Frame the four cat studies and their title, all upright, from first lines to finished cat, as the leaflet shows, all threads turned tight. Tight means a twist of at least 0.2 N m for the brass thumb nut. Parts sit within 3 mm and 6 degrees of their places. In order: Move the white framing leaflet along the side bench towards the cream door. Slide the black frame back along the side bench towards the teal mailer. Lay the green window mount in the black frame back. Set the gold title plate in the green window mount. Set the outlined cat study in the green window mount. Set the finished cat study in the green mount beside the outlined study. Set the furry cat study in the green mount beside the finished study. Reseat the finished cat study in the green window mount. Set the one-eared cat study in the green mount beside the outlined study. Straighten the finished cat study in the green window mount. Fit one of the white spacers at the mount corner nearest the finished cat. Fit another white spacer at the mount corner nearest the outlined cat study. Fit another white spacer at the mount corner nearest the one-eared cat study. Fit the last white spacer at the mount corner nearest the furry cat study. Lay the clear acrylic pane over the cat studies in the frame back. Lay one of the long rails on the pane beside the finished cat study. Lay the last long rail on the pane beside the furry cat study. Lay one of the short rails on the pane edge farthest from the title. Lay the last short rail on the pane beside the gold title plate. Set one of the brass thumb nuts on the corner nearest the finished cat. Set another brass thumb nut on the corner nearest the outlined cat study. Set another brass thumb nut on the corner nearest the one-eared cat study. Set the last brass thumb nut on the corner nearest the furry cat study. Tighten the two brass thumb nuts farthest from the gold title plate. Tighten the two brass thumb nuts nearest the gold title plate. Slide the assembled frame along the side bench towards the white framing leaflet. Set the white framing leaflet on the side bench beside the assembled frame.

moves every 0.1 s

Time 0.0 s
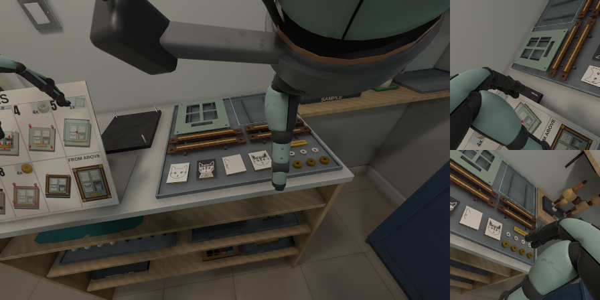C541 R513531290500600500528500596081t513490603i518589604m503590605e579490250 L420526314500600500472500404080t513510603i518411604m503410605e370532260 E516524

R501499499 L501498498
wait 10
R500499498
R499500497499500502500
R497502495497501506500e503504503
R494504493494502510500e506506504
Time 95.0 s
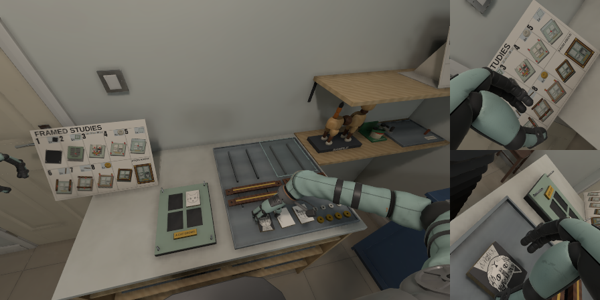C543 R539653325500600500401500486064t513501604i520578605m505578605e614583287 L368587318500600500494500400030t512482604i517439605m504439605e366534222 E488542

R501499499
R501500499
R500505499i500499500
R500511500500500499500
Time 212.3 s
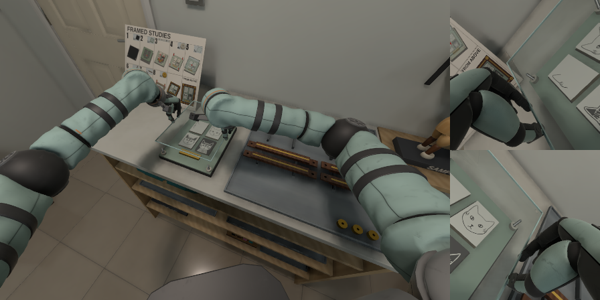C550 R505604359500600499540501592010t512523604i512556605m505536563e568566317 L456604381499600500460499408010t513477604i513445605m506464562e417565292 E488542

Lt508498500
hold
hold
Ri501499500
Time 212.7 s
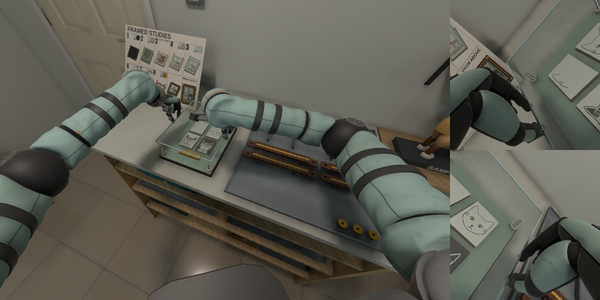C550 R506604360501600500540500592010t512523604i512556605m505536563e568566317 L456604381499600500460499408010t513477605i513445605m506464562e418565293 E488542

R497501499 L504501497
R496507498500500501500t510501500 L503507496
R495512498 L502512495
R494513499 L502513495500499500500
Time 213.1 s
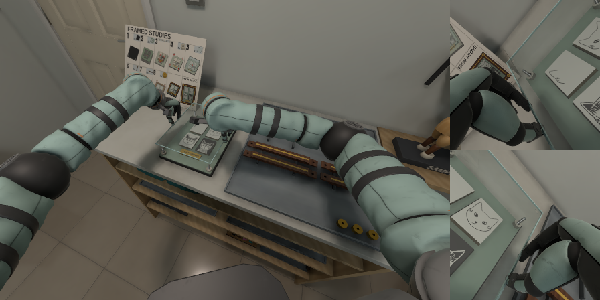C550 R505608359500600500540500592011t513523604i513555605m505536563e568568317 L456608381499600500460499408010t513477605i513444605m506464562e417567292 E488542

R495510499500499501500i501500500 L502510496i500501500
hold
R497499499
hold
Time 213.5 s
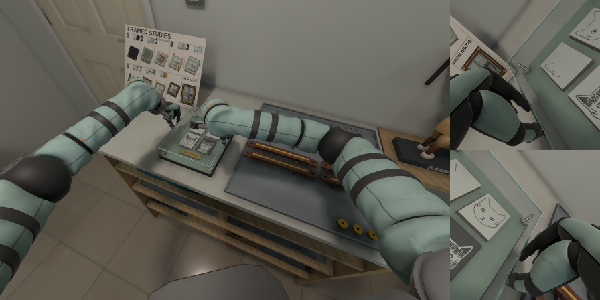C550 R504611359500600499539501592011t513523604i513556605m505536563e567570316 L455611380498600500461499408010t512477605i512444605m506464562e417569291 E488542

Li501501500
Ri500499500 L505499497
R498500499500501500500 L505503497500500498500
R498503498 L506505497
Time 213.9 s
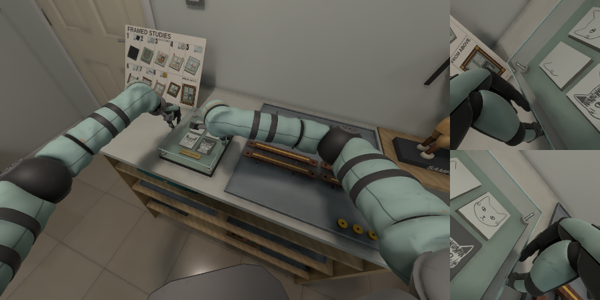C550 R505612359500600499540501592010t513523604i513555606m505536563e567570316 L455612380499600500461499408010t513477605i513444605m506464562e417569291 E488542

R498503499 L505504497
R497502499500500500500t509502500 L505503497
R497502499 L505503497i501502500
R497502499 L505502497
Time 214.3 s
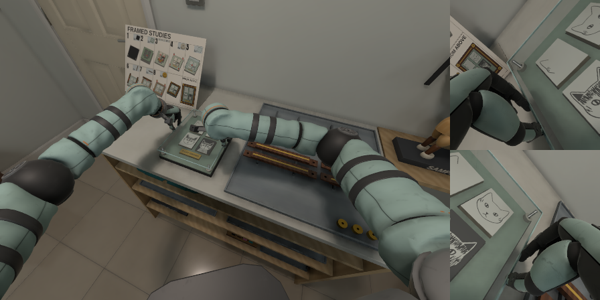C550 R505614359501600499539501592010t513523605i513555606m505536563e567572316 L455615380499600500461499408010t512477605i513444606m506464562e418570291 E488542

hold
hold
R498502499i501500499 L505503497
R498507499 L505507497t508499499
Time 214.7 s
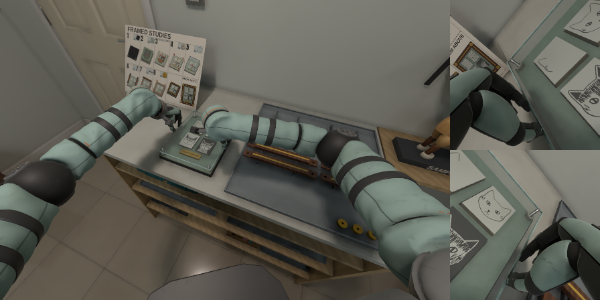C550 R505616359501600499539501592010t513523605i513556605m505536563e567572315 L455616380499600500461499408010t513477605i513444606m506464562e418571291 E488542

R497507499 L505508497
R497505500 L505505497
Ri500499500 L505502497i501502499
hold
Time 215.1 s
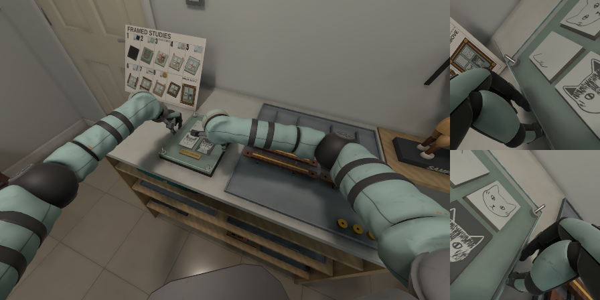C550 R505619359501600499539501592010t513523605i513556605m505536563e567574315 L455619380499600500461499408010t513477604i513445605m506464562e419572291 E488542

Rt509501499 Lt508499500
hold
Lt503497500i501504499
Lt501491498i501509498m500500498
Rt503503500i501498500m500500499 Lt502485496i502515496m500500497
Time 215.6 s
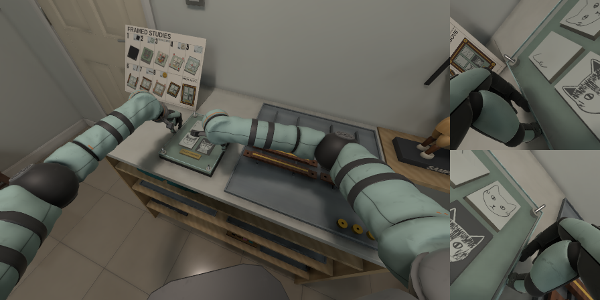C550 R505619359501600499539501592010t513523604i513555605m505536563e567574315 L455619380500600500461499408006t511474604i513446605m506464561e419572291 E488542

R499497498t501507499i501495499m500500498 L503498498t502490497i502511497
R501497497m500500497 L501497499t502498500i501504499m500500497
R503497497i501495499 L499497499t501504501i500499500m500500497
R505496497t501502499i500497499m500500497 L497496499t501505502i500497501
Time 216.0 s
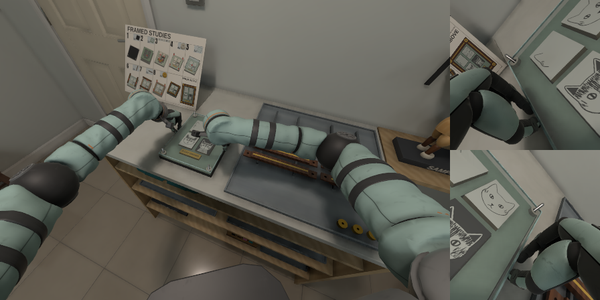C550 R505619358500600499539501592002t513529603i514551604m505536560e568574315 L455619381500600500461500408000t513470603i514451604m506464558e419572291 E488542

R505492497t500499500i500499500 L496491499t500505501i499497501
R503485498t499494501i499505501m500500502 L497484500t500506501i499494501m500500505
R502476499m500500504 L498476499t500505501
R501471499t500496501 L499470498
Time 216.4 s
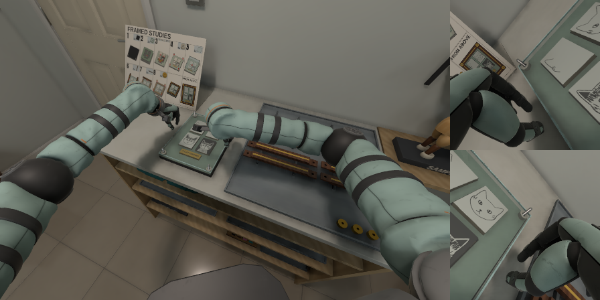C550 R507611358500600499540501592009t512524604i513555605m505536561e569571315 L454612381500600500461500408009t513476604i513445605m506464561e418570291 E488542

R500473498 L500471498
R500478498 L500477499
R500487499 L500487499
hold
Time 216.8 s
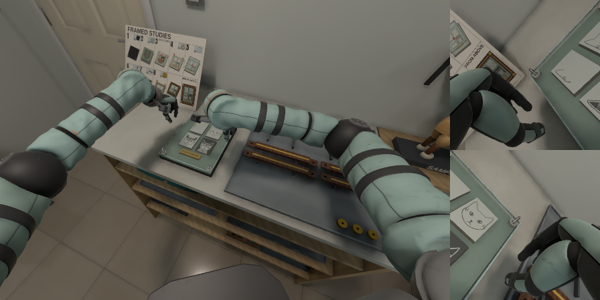C549 R507604358500600499540501592010t513523605i513556605m505536562e569566317 L454604381500600500461500408010t513477604i513444605m506464562e416566292 E488542

R500498499
hold
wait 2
R501499498 L501498497
hold
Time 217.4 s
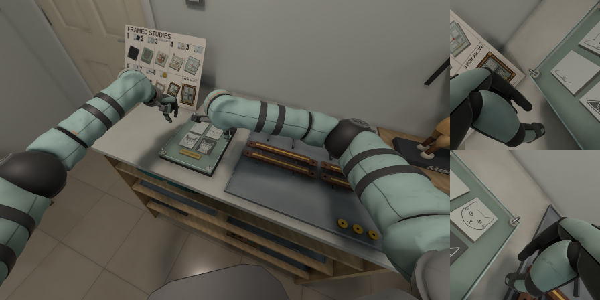C550 R507604358500600499540501592010t513523605i513556605m505536562e570566317 L454604381500600500461500408010t513477604i513444605m506464562e416566292 E488542

R501498498 L501498498
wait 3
Rt500499500i500502501m500500501
Rt500492501i500507501m500500508
Rt500482502i501518502m499511528
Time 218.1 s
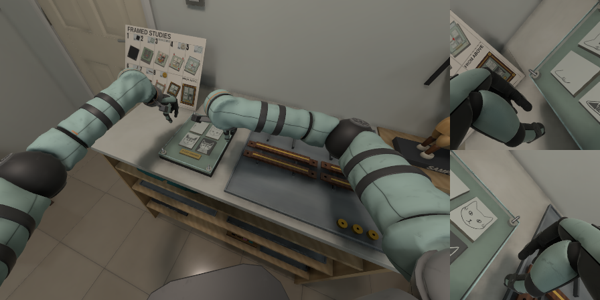C550 R507604358500600499540501592016t513519605i513560606m505536567e570566317 L454604381500600500461500408010t513477604i513444605m506464562e416566292 E488542

Rt500472500i504525500m498537540
Rt501476498i505522499m499549533
Ri505516497m501544515
Rt500491498i504508498m502520504
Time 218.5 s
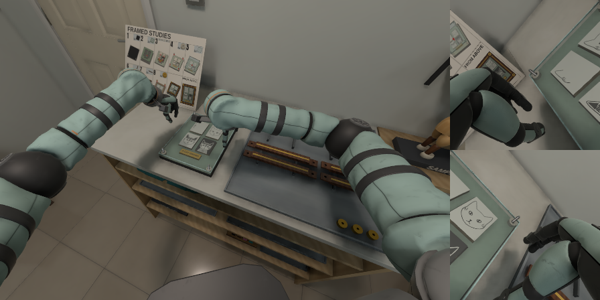C550 R507604358500600499540501592079t513494604i518586605m504584606e570566317 L454604381500600500461500408010t513477604i513444605m506464562e416566292 E488542

Ri503504499m502510500
hold
Rt500504501i501500500m500501499
R508498498t500510501i500493501m500494499 L494497493
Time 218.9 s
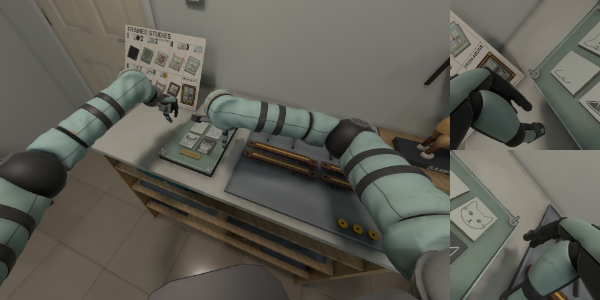C550 R507604358500600499539501592081t513492604i520588605m505588605e570566317 L454604381500600500461500408010t513477604i513444605m506464562e416566292 E488542

R520498497t500515501i500488501m500489500 L486495485500499500500
R533498496t500512500i500488500m500488500 L477492475500497500500
R544499495t500511500i500490500m500488500 L468490467500496500500
R549498495t500511500i500490500m500488500 L464489463500496500500
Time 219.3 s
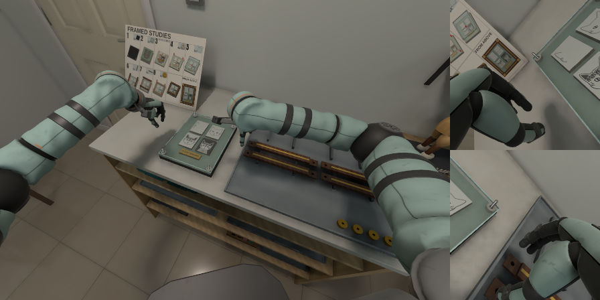C550 R520604357500600499539501592056t513506605i520574606m505576605e583565313 L444602371500600500464500407010t513477604i513444605m506464562e402568285 E488542

R551498495501500500500t500506500i500489500m500488500 L463488463499496499500e459496471
R552498495t500506500i500497500m500495500 L463489463499496499500
R552499496500500500500i500496500m500495500 L463489463499495500500
R548503496t500504499i500498499m500499499 L463489463499495500500
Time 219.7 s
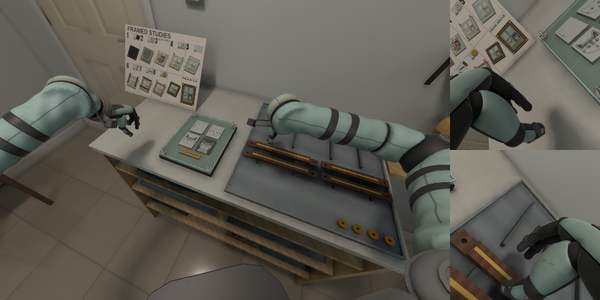C550 R543604355500600500539500592040t513514605i520566606m505566605e603563302 L428597356500600500471500404010t513477604i513444605m506464562e384566271 E488542

R543508496t500499500i500498500m500499500 L462489463499496500500
R529514497t500501500i500498500m500499500 L462489463500496500500
R512520498t500505500i500497500m500497500 L462488463500496500500
R501515499t500501500i500499500m500499500 L462489463499495500500
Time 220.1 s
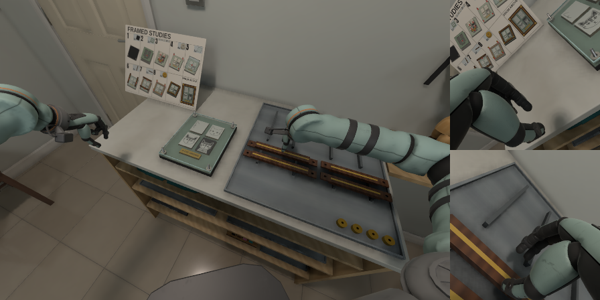C549 R556612354500600500539500592033t513517604i520562605m505563605e612563294 L409592339500600501478501402010t513477604i513444605m506464562e372560253 E488542

R499506499 L461489464499495500500
L462488463499496500500
Ri500501500 L463488462499496499500
Rt500499500 L462489462500495499500
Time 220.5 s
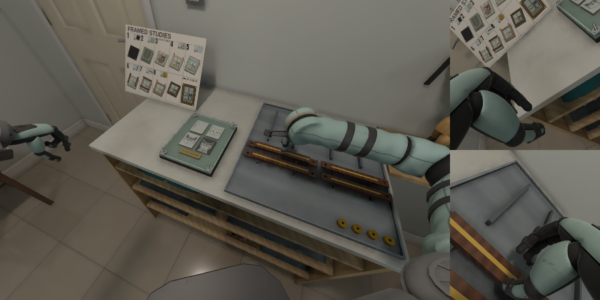C549 R556612354500600500539500592035t513516604i520563606m505564605e612564294 L393588323501600500485501401010t513477604i513444605m506464562e365549233 E488542

L462489463500495500500
L463489464499496500500
L465489465499496500500
L471490470499496500500
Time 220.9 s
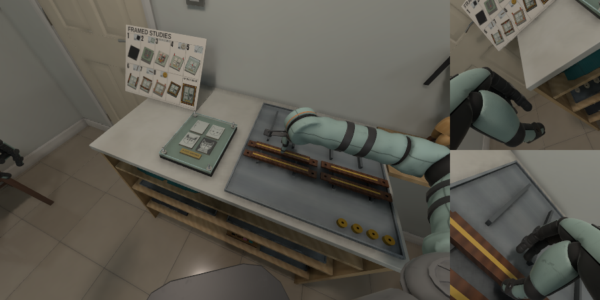C549 R556612354500600500539500592036t513515604i520564606m505564605e612564294 L379585310501600500490500400010t513477604i513444605m506464562e369525215 E488542

L478491477500497500500
L487494486
L495497494500499501500
hold
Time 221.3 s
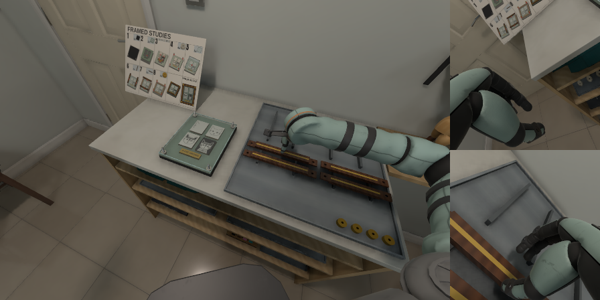C549 R556612354500600500539500592036t513515604i520564606m505564605e612564294 L372583304500600501494501400010t513477604i513444605m506464562e374513212 E488542

hold
hold
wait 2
R501499500 L501498499
hold
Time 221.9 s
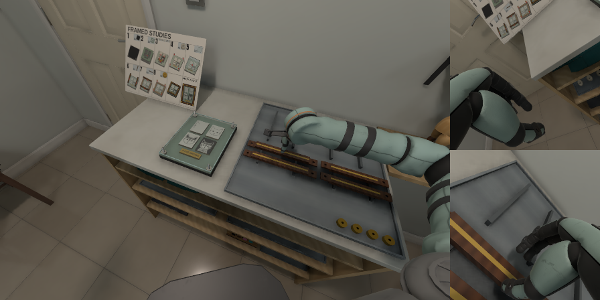C549 R556612354500600500539500592036t513515604i520564606m505564605e612564294 L372583304500600500494500400010t513477604i513444605m506464562e375513212 E488542

hold
R501504499
R502510498500499500500
R502512499
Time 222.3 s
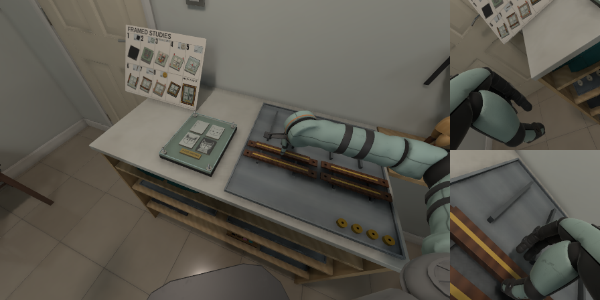C549 R556616354500600500539500592036t513515604i520564606m505564605e612565294 L372583304500600500494500400010t513477604i513444605m506464562e375513212 E488542

R501512499
R500509499
R500506499
hold
